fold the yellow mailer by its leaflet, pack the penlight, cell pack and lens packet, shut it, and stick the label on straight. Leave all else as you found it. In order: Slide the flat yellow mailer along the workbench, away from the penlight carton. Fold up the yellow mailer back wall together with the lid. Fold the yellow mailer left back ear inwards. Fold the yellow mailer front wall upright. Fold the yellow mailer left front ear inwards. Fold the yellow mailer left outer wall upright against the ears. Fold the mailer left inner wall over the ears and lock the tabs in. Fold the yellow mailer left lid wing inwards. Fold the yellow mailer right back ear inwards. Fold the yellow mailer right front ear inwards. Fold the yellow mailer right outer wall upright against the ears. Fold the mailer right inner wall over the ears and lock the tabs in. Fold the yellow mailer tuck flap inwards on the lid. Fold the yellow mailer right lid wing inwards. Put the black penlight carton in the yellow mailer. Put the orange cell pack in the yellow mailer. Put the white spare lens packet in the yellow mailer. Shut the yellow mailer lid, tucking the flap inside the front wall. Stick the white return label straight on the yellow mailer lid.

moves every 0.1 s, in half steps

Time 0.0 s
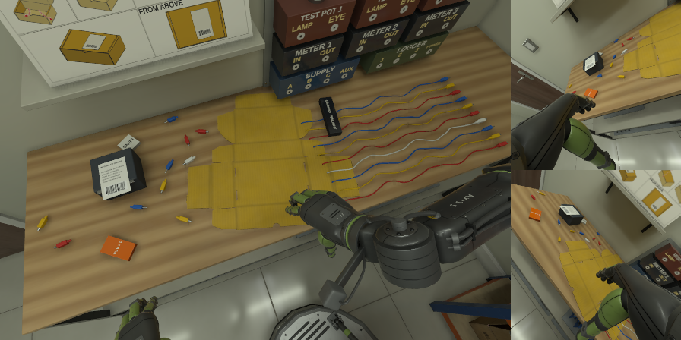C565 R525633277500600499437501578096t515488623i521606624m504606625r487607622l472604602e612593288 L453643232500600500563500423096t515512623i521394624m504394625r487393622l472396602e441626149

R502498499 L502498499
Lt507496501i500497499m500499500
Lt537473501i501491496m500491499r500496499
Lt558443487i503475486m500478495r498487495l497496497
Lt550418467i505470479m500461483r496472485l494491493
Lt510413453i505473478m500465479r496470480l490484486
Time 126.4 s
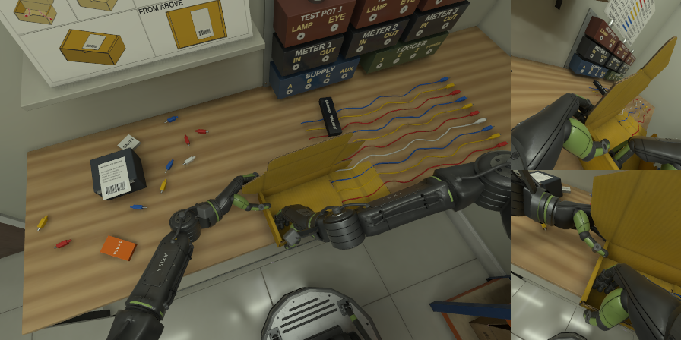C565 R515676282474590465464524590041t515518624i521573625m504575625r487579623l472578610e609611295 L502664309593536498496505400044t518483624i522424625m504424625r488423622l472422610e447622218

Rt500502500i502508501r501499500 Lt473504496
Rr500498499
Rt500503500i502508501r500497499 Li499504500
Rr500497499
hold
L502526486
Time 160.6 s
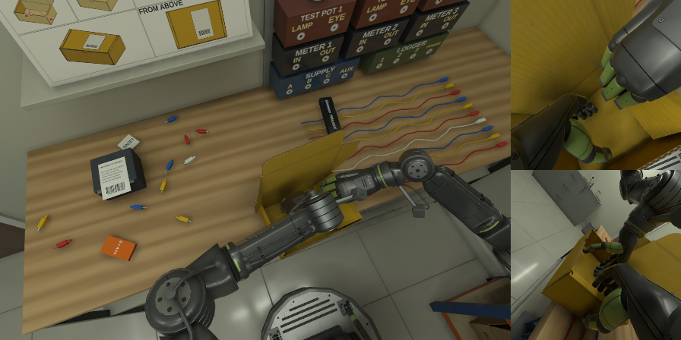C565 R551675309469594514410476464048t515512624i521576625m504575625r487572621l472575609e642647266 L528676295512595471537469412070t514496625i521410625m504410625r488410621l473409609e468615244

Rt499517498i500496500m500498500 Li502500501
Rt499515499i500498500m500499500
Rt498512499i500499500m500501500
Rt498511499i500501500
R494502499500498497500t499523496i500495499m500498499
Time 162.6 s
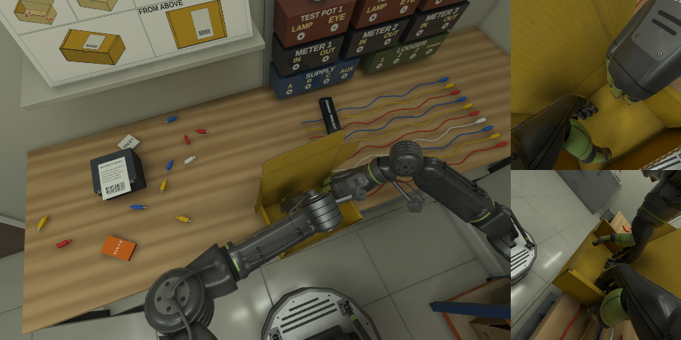C565 R555678310495599514407500463020t513530623i521565624m504565624r487565621l472566610e638643273 L528677295512595471537469412070t514496625i521411625m504410625r488410621l473409609e468615244

R499498496t505532488i499483495m500490498l500497500
R498498494t505532486i499482494m500490497r501495498
R498496494t505533486r501494498
Rt505534485
R495494496r500498499
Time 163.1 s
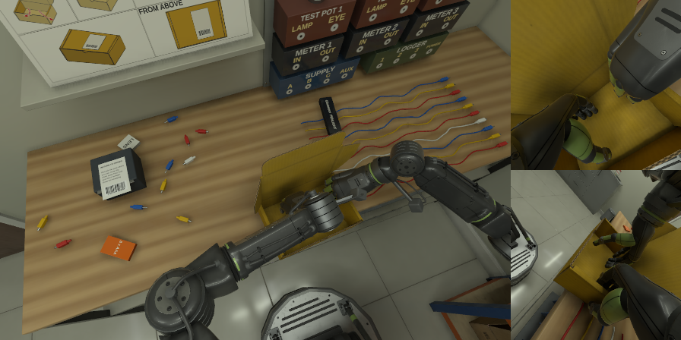C565 R556678309496599513407501463007t514537622i521557623m504559622r488559620l472563610e639642273 L528677294512595471537468413069t514496625i521413625m504411625r488410621l473409609e468615244

Rt505532485i499486495m501492497r500498500l501497500 Li501497500
Rt504528487i499488496m500494499l501496500
Ri500487495m500493498 Lm500500501
Rt503529486i500486495m500492498r500497499l500497500 Li502495501
hold
R495492496t503530485i499487495 Li502494500
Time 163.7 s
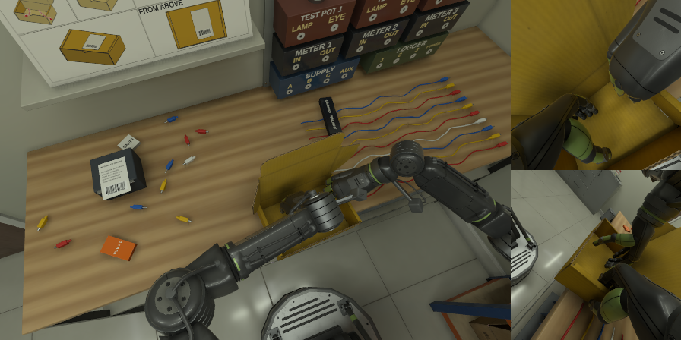C565 R555678309495599513407501463004t514537622i521556624m504556624r488558620l473558610e638642273 L528676294512595471537468412068t514496625i521413626m504411626r488410621l473409609e468615244

hold
R494490499 Li502493499
Rm501493496
Li503492499
Li503491499m499499500
hold
R495490496
Li502492500
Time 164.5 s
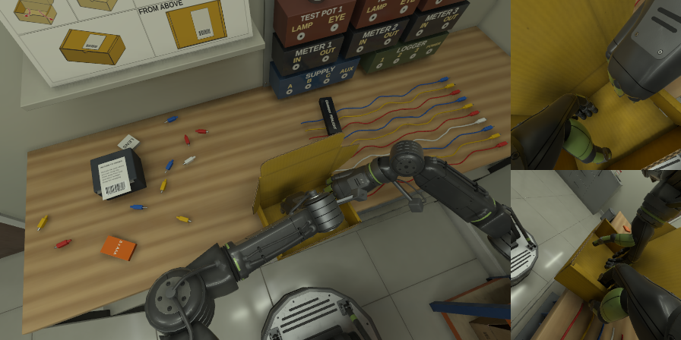C565 R555678309496599513407501463004t514537622i522556624m505556623r488558620l473558610e638642273 L528677294512595471536468412069t514496625i521412625m503411625r488410621l473409609e468615244

Ri499488495m500492496r500497499 Li502492500
hold
R494494499 Li502491500m501500501
R494500499
R496504498 Li502491499
R496506498
R496510498t502530485i498489495m500491495
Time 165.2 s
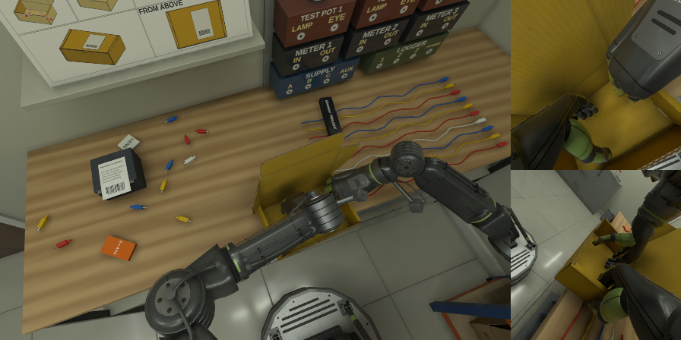C565 R555678309495599513407500463004t514537622i522556624m505556623r488557620l473558610e638643273 L528676294512595471536468412070t514496625i521411626m504410626r488410621l473409609e468615244

R496512498 Li501492499
R496512498
hold
Li501492499
Lm500501500
Rt502526489i499491497m500492496r501497499
Rt500513496i500496499m500496499r500499500
Rt500499500i500501500m500501500r500501500
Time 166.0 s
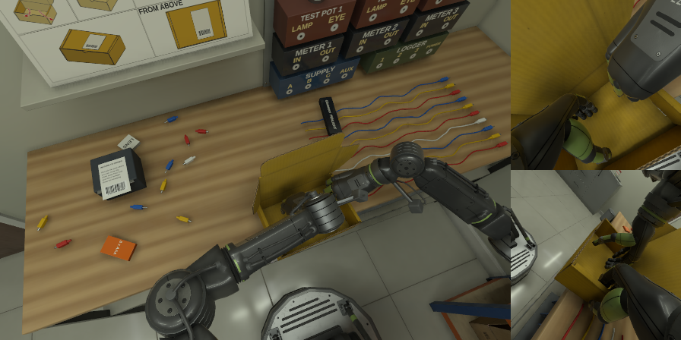C565 R555678309495599514407500463005t514536623i521555624m505556623r488557620l473558610e638643273 L529676294512595471536468412070t514496625i521410625m504411626r488410621l473409609e468615244

Rt500498500i500503500m500503500r500503500l500503500
Ri500503500r500503500 Li501493499
Lm500499500
Ri500499500m500499500
R499496498i500499500m500499500
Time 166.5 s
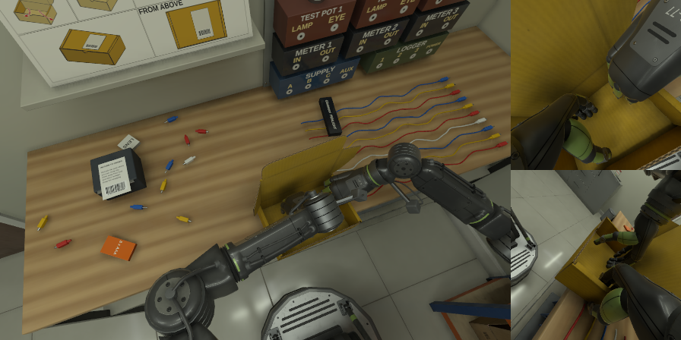C565 R555680309495599513407500463010t514533623i521558624m505558623r488560620l473561610e638643273 L528677294512595471536468412069t514496625i521411625m504412625r488410621l473409609e468615244

R499494498t500502499 Lm500498500
R499494498
Rt501503499
Rt501503499 Lm500498500
Li501492500
Rt501499499i500503500m500503500r500503500l500504500 Lm500498500
R497494500t501497500i500506501m500506501r500505501l500508500 Lm500498500
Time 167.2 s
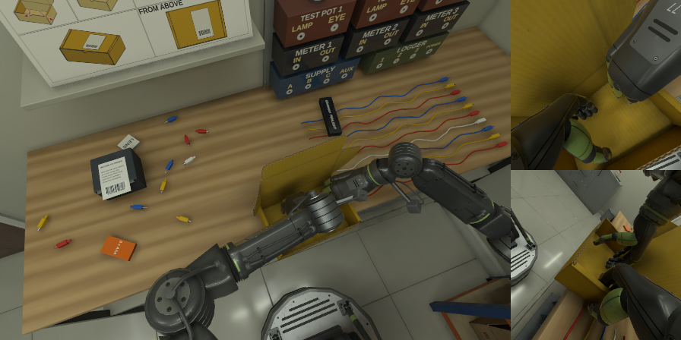C565 R555679309495599513407500463011t514533623i521558624m505558623r488560620l473562610e638643273 L529676294512595471536468412070t514496625i521411625m504411625r488410621l473409609e468615244

R496490498t501495501i500507501m499507502r500506501 Lm500498500
R496490498i500505501
R496490498t500497501m499503501 Lm500499500
Ri500502501
hold
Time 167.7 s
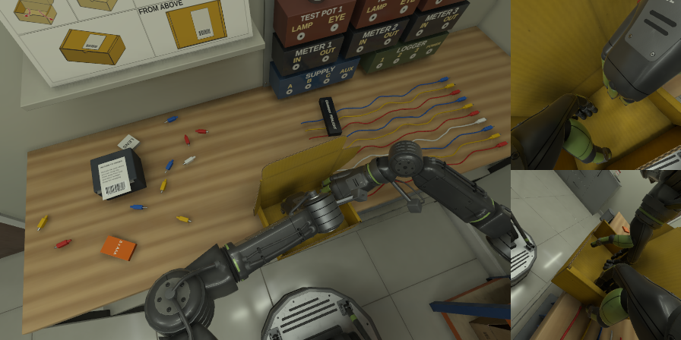C565 R554677309495599513407500463023t515527624i521565625m504566625r488566621l473569610e638642273 L529676294512595471536468412070t514496625i521411625m504410625r488410621l473409609e468615244

Ri500501500
hold
R500498497t500501501i500497500m500499501r500499500l500497500
R502478499t500504500i500496500m500496500r500497500l500496500 Lm500500501
R503450500t500504500
R503434500t501507498i500497499m500498499
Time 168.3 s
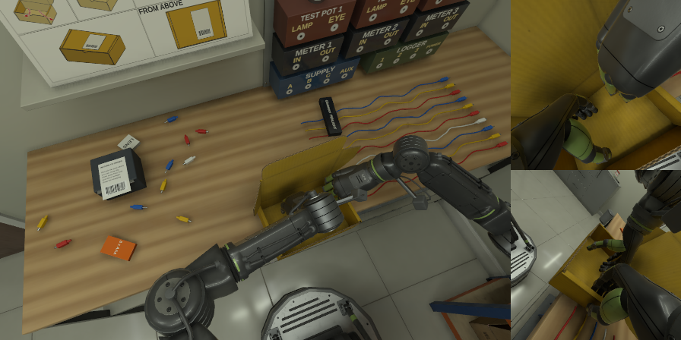C565 R554670309495599513407500463018t515530624i521562625m504563625r488564621l473565610e638641275 L528676294512595471536468412070t514496625i521411626m504410625r488410621l473409609e468615244

R503432500t502516496i500492498m500496499
R512452499493500497500t502522492i500489496m500495498r500494500l500495500 Li501491499
R524480500484500494500t502518494r500499500l500499500
R521502502487500495500t499488504i500507502m500503501l500501500
R508516501493500497500 Lm500501500
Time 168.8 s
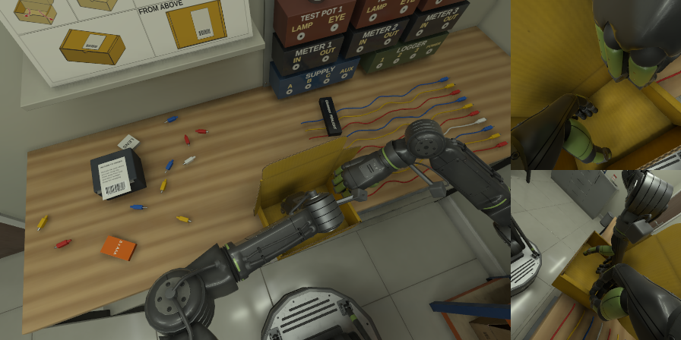C565 R559663309498600505407500463004t516541622i521558624m504560624r488562621l473564610e639637278 L528676294512595471536468412070t514496625i521411626m504410625r488410621l473409609e468615244

R502522499
R502524499 Li501491499
R504532499i500506502m500501501
R506538501i500507503
R508540501i501509504m500503502
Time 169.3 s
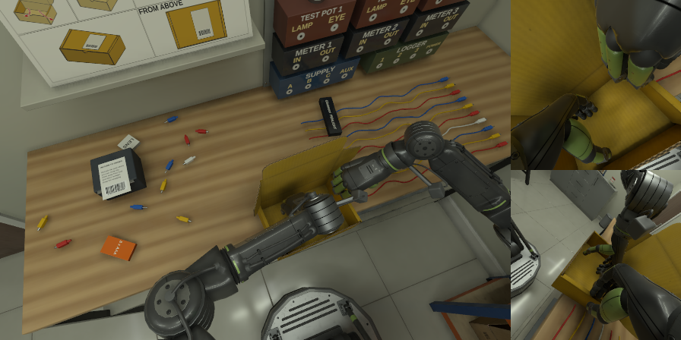C565 R558664309495600505407497463012t515531625i521556623m504560624r488562621l473565610e639637277 L529676294512595471536468412071t514496625i522409625m504411625r488410621l473409609e468615244

Ri501510504
Ri501512505m500504503 Li500494500
Ri501513505m500504503 Li500495500
Ri501514505m500505503
Ri501515504m500505502
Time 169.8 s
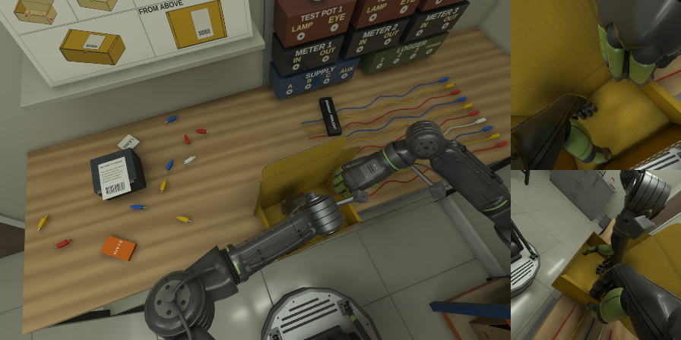C565 R559663309495600505407497463013t515531625i521557624m504561626r488562621l473565610e639637277 L529676294512595471536468412071t514496625i521409626m504411625r488410621l473409609e468615244

Ri501516504 Li500496500
R506532501i501516504
R503518500i501517504 Li500496499
R502502499i501517503 Li500496499
R502484499m500502500
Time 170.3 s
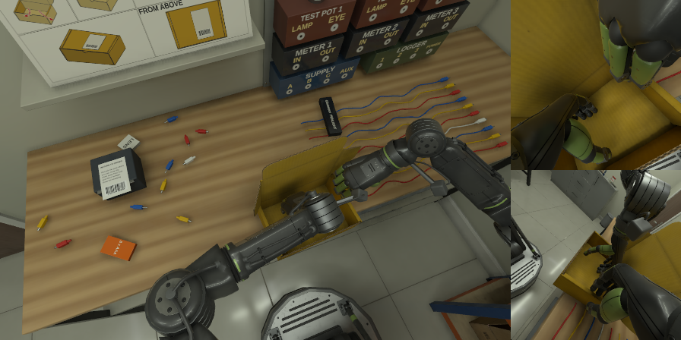C565 R559663309497600504407499463022t515531625i522572628m504565627r488562621l473565610e639637278 L529677294512595471536468412069t514496625i520411625m504412625r488410621l473409609e468615244

R499478498i500505500m500499499 Lm500499500
R499484498i500491498m500497499 Li501494500
Ri499488498m500497499
Li501494500m500498500
Rt500498500i500498499m500501499r500503500l500503499
